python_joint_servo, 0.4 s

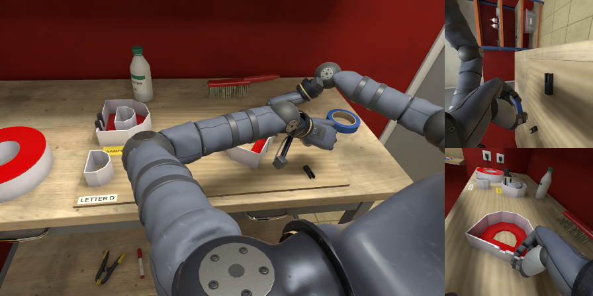R joints 66 37 -65 77 101 -63 -11, 586 -103 53, -31 29 -91, 67 75 1, 0, tips 16 30 124, 18 46 124, 6 46 62, -10 43 55, -22 42 51. L joints 74 12 -87 95 73 -35 -58, 484 -192 68, 57 -41 -71, 58 81 0, 13, tips 15 -27 124, 15 -66 125, 6 -44 74, -10 -40 66, -21 -39 59. Torso joints 710. Base. Camera -5 281 587, 69 -27 -67, -31 -95 6
right.servo_j([1.149, 0.648, -1.143, 1.352, 1.758, -1.094, -0.193])
right.gripper.move(0.000)
right.move_thumb(0.016, 0.030, 0.124)
right.move_index(0.018, 0.046, 0.124)
right.move_middle(0.006, 0.046, 0.062)
right.move_ring(-0.010, 0.043, 0.055)
right.move_little(-0.022, 0.042, 0.051)
left.servo_j([1.283, 0.205, -1.522, 1.659, 1.280, -0.612, -1.018])
left.gripper.move(0.013)
left.move_thumb(0.015, -0.027, 0.124)
left.move_index(0.015, -0.066, 0.125)
left.move_middle(0.006, -0.044, 0.074)
left.move_ring(-0.010, -0.040, 0.066)
left.move_little(-0.021, -0.039, 0.059)
torso.move(0.710)
base.move(0.000, 0.000, 0.000)

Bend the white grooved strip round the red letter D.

right.servo_j([1.166, 0.593, -1.138, 1.257, 1.763, -1.114, -0.233])
right.move_thumb(0.017, 0.040, 0.122)
right.move_index(0.019, 0.038, 0.121)
right.move_ring(-0.010, 0.043, 0.056)
right.move_little(-0.021, 0.041, 0.051)
left.servo_j([1.281, 0.178, -1.482, 1.495, 1.543, -0.637, -1.344])
left.move_thumb(0.015, -0.026, 0.124)
left.move_little(-0.021, -0.039, 0.060)
